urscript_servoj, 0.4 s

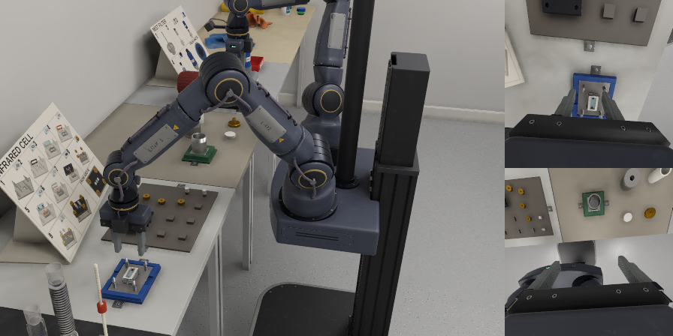R joints -26 -1 -1 105 -18 85 28, 329 -174 314, 0 0 -100, 0 -100 0, 110. L joints 15 33 -14 91 -14 49 73, 466 411 67, 0 0 -100, -100 0 0, 50. Torso joints 481. Base. Camera -25 1389 900, 17 -85 -50, -98 -20 1
servoj([-0.4521, -0.0223, -0.0133, 1.8319, -0.3173, 1.4910, 0.4898]) # right
rq_move(0) # right
servoj([0.2552, 0.5782, -0.2368, 1.5853, -0.2503, 0.8478, 1.2808]) # left
rq_move(140) # left
set_torso([0.481])
set_base([0.000, 0.000, 0.0000])

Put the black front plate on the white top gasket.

servoj([-0.4522, -0.0227, -0.0132, 1.8308, -0.3169, 1.4922, 0.4895]) # right
servoj([0.0613, 0.6434, -0.2108, 1.6036, -0.2907, 0.8433, 1.5380]) # left
rq_move(66) # left
set_base([0.000, 0.000, -0.0001])
